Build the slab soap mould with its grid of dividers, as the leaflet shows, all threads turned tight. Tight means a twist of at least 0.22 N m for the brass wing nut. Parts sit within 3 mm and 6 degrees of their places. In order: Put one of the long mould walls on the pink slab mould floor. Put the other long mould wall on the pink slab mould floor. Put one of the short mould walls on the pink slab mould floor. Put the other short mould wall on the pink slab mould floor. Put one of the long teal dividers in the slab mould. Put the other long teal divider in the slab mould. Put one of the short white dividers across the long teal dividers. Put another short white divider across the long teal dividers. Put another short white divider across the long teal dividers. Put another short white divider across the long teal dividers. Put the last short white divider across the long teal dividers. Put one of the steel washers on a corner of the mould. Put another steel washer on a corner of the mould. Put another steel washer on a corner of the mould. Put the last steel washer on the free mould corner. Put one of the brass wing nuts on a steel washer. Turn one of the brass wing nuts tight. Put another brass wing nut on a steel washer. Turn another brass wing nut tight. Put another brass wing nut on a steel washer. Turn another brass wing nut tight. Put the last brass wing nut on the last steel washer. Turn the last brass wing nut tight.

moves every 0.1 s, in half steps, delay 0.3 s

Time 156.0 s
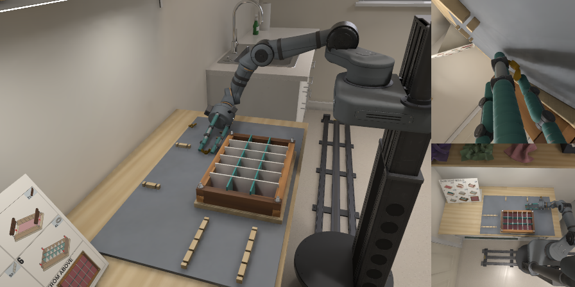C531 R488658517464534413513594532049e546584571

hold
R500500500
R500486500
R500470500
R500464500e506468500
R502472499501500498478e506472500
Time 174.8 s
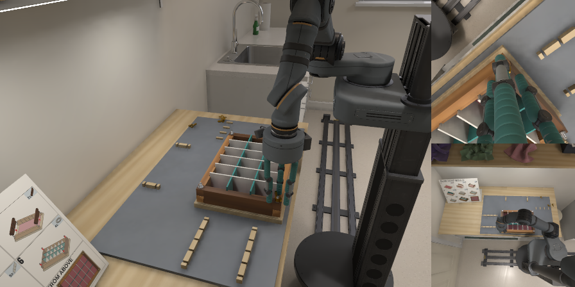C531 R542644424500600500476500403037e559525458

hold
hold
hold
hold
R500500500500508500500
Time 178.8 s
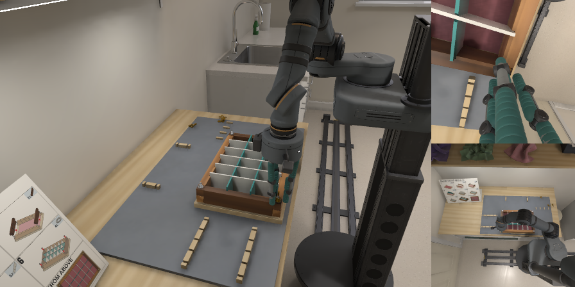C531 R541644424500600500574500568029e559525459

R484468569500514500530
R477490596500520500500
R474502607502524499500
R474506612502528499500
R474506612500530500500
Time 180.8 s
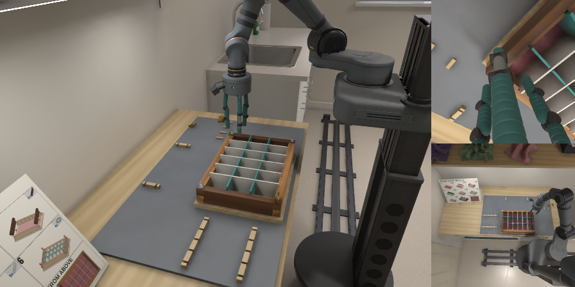C531 R516638527500600499591499459059e546514532

R472506612502536501500
R471506610500534500500
R473506610500532500500
R474506612502530501500
R474506612502528501500
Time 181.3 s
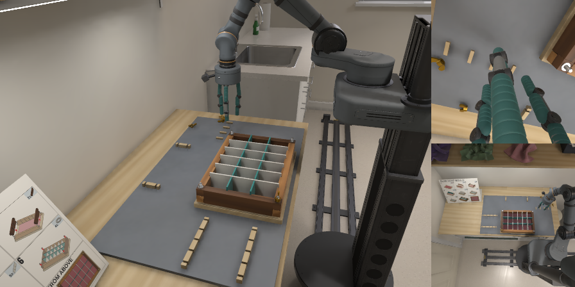C531 R508640557501600499571499429059e544520551

R475510603502524501500
R477518588502518501500
R483538557502510501500
R491554527
R496552507
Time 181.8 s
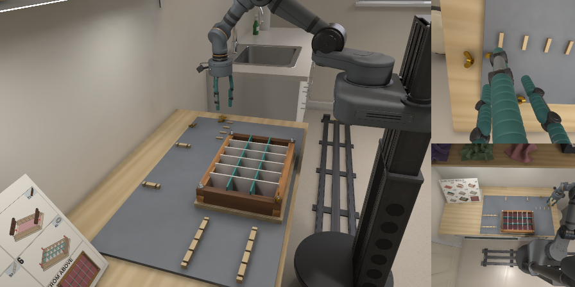C531 R502643585501600499552499414059e542530567

R498540501
R500522500
R500508500
hold
hold
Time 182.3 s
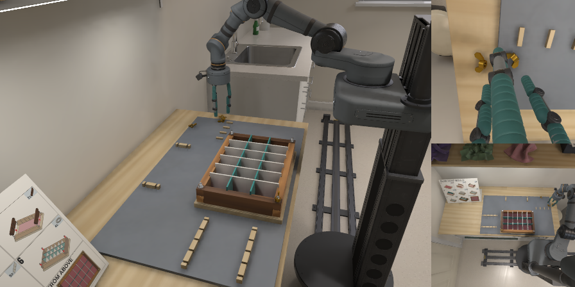C531 R500654589500600500551500414059e539539570

R498520499
R497538497500498500500
R497536497
R498522499
R500510500
R500506500
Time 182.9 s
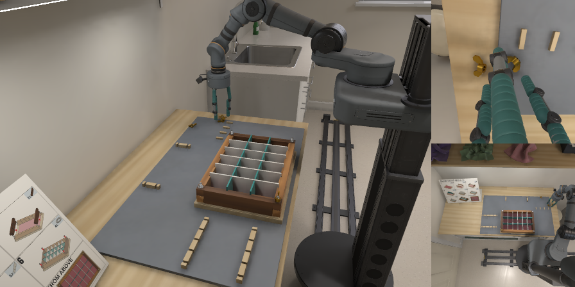C531 R500659589500600500551500414059e537544570

hold
R500502500500500500482
hold
R500502500
hold
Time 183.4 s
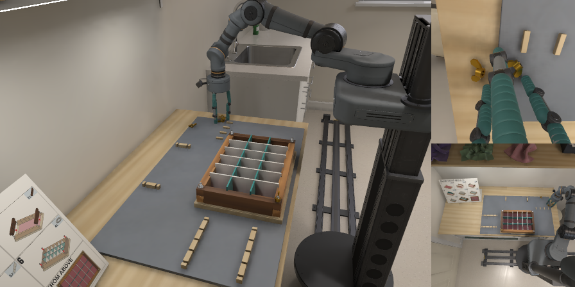C531 R500662589500600500551500414059e537545570

hold
hold
hold
hold
R499498498500500500506
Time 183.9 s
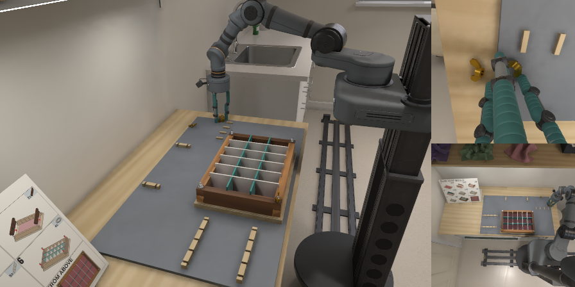C531 R500662589500600500551500414045e537545570

R499478490498496501500
R497456474494490502500
R493460452488472508500e519470495
R490480434479456512500
R487494431474448518500
R485498434473446520500
R488498437474446524500
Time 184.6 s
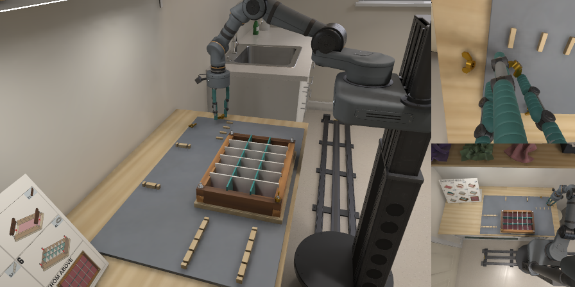C531 R499655581497600494564497423045e540539569

R489496441477446527500
R490498445477448529500
R488498445478450531500
R489498447479450535500
R490498449482452538500
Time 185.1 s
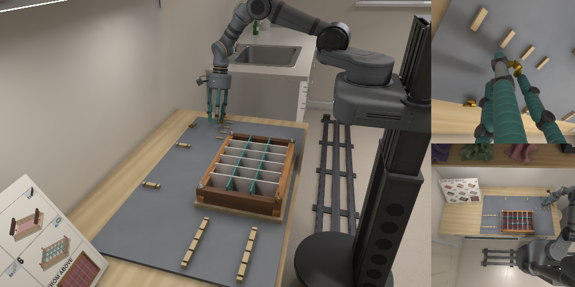C531 R496654564487594468593501463045e543542572

R490496449482454540500
R490496449483456542500
R490498449484458544500
R490498449484460546500
R491496446485462550500e516556506
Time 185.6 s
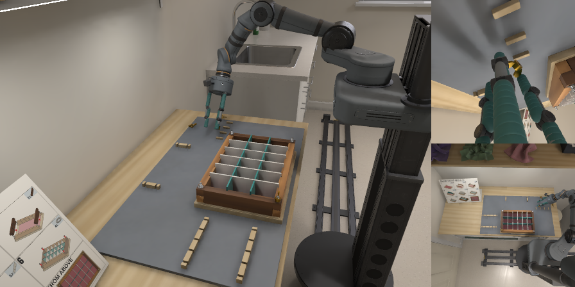C531 R493653550477581445595530505045e546550575

R491496446488464551500
R490494445488468551500
R489496441488470553500
R488496437491472555500
R489496439492476552500
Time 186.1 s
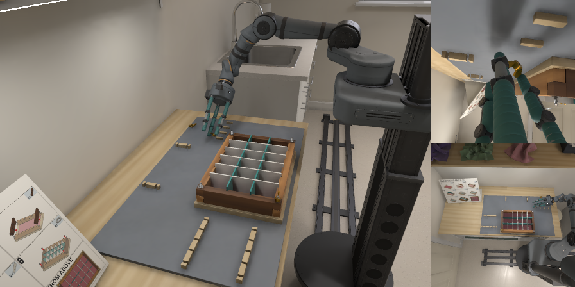C531 R491652535469560426566569529045e549563576

R491498438492480546500
R490502445493486540500
R494514464496492524500
R498522484498498509500
R499516496
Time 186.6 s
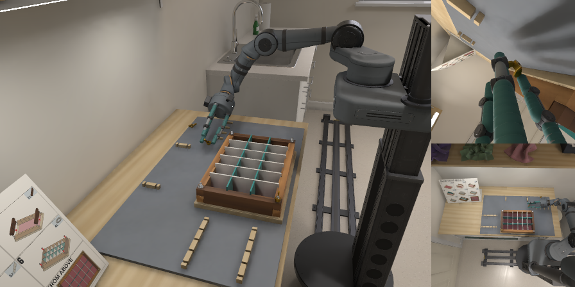C531 R488651519465538415521592533045e549578571

hold
hold
hold
R500508500500500500509
R500514500
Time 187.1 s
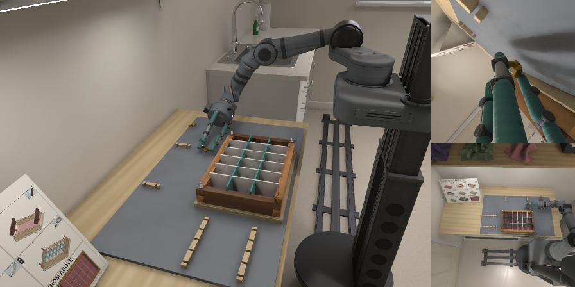C531 R487654515464534413514594531045e549582569

R500516500
R500512500
R501508504
R502508506
R502508506
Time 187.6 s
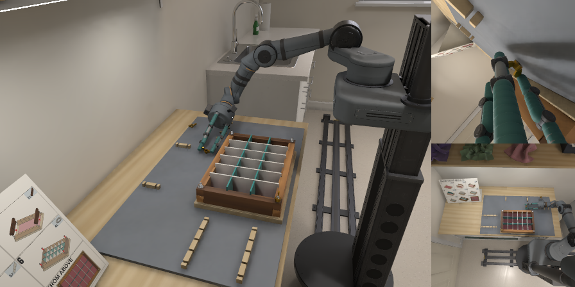C531 R487657515464534413513594531045e549585569

R502506506
hold
R499502502502500501514
hold
R501500502500500500500
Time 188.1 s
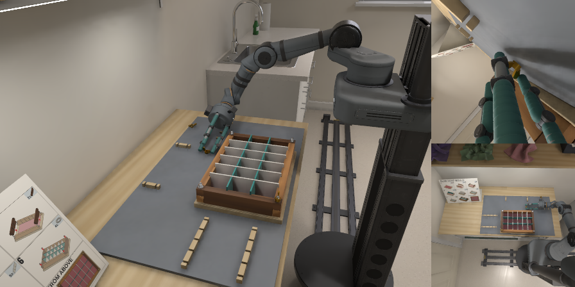C531 R488658516464534413514594531045e549586570

R500500500
hold
hold
R500500500
R500486500
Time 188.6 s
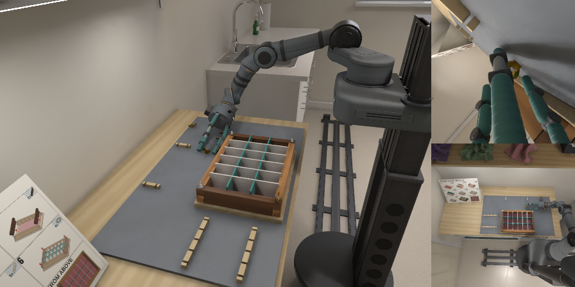C531 R488658517464534413513594531059e549586570

R500470500
R502466499
R502472499504500499478
R499488496519500493500
R497500497535498484500
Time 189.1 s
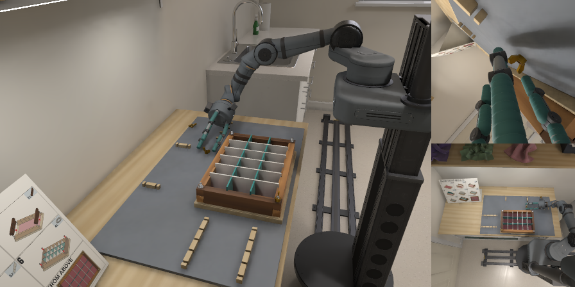C531 R488653517464534413513594532059e549581570

R501506496550498477500
R501508498559500475500e486388435
R502506499563500474500
R501506502565500471500
R499506504563500472500
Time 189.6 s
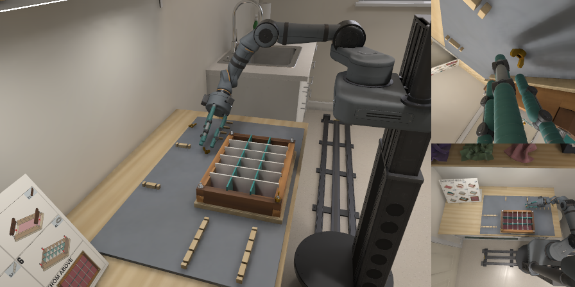C531 R488653516471567431526575561037e547558561

R499506502563498474500
R501504502560498477500
R500502500552500479500
R499502502541500484500
R499502502530500487500
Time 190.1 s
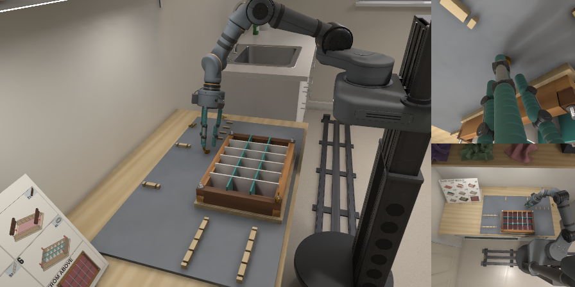C531 R488654517491597478537524590037e534537536

R501502504517500493500
hold
hold
hold
R499512498500526500500
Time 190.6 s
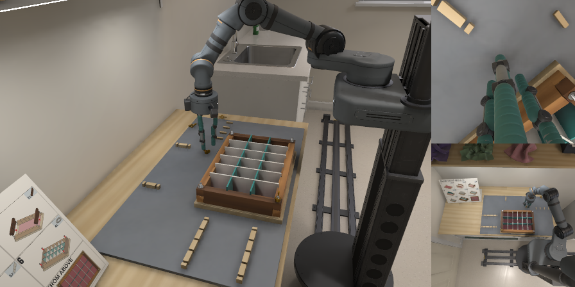C531 R488654517500600500538500592037e528537524

R499522498500552500500
R498524499500552500500
R498520499500540500500
R500518500500522500500
R500516500500508500500
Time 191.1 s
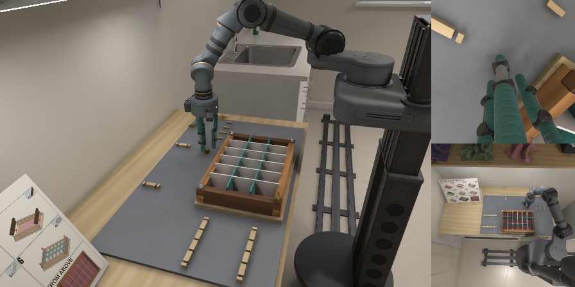C531 R488657517500600500562500578037e527539523

R500512500
R500508500500500500472
hold
hold
hold
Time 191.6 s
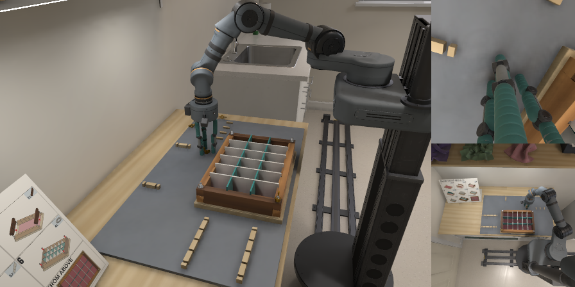C531 R488661517500600500570500571036e525542523

hold
hold
hold
hold
R499494498
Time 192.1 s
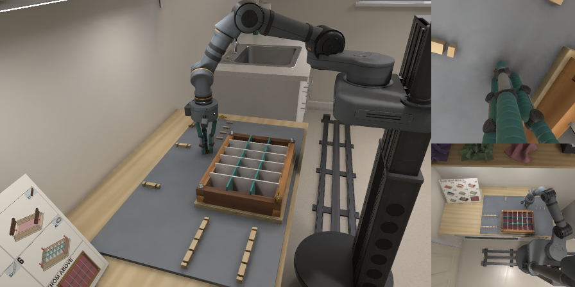C531 R488661517500600500570500572017e525542523

R499472490500496500500
R499448473500488500500
R501446439500466500500
R501460408502442499500
R497472395502424499500
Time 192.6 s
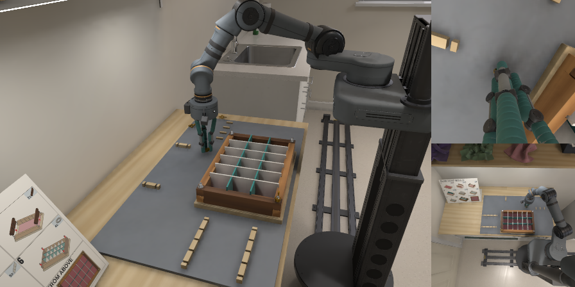C531 R487655514500600500567500574016e527538521

R495474395500416500500
R499476402499414498500
R499478409499412498500
R497480409498412501500
R498480411498412501500
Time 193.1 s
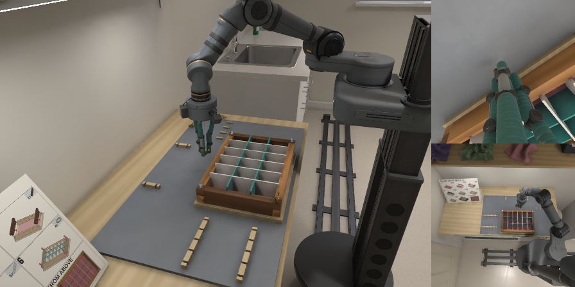C531 R487646488500600501505499600016e529534504

R499478409500412500500
R498478407500412500500
R497476401500416500500
R496476399500422500500
R499478409500436500500
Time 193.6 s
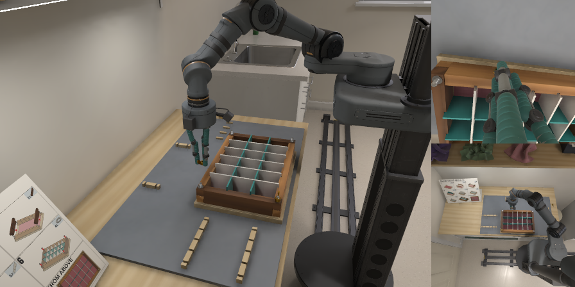C531 R487641463500600500430500571016e531535488

R499484425500452500500
R497500453498472501500
R497518476498488501500
R498516492
hold
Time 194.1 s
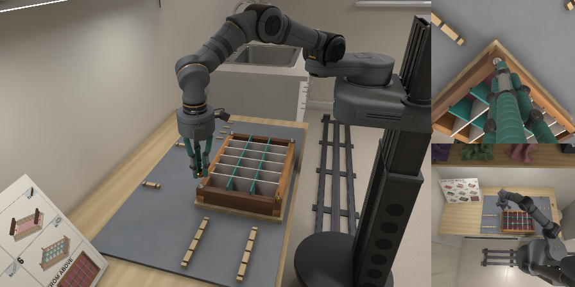C531 R487636442500600501403500526016e531540473

hold
hold
R501504504
R502510506
R501512504
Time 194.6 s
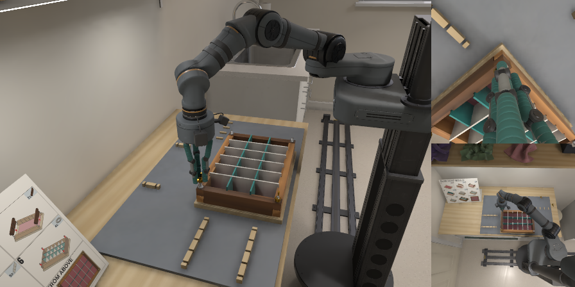C531 R487638441500600500403500525016e531541472

R502512501
R502508499
hold
hold
R500506500
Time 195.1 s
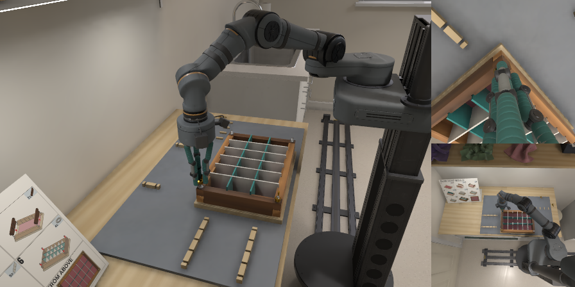C531 R487641441500600500403500525016e531542473

R500512500
R500512500
R502506499
hold
R502502499500508500500
R502502499500548500500
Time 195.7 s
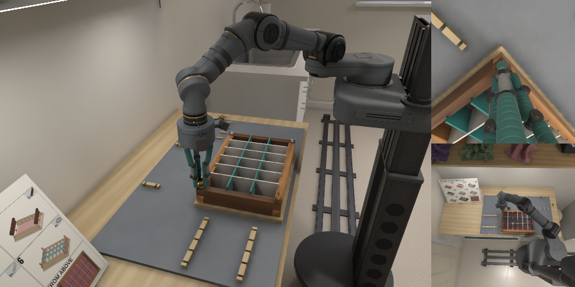C531 R487643441500600500403500525016e530543472

R504504499501592502500e503506503
R504504499501614502500
R504504499500618500500
R504504499500618500500
R504504499500616500500
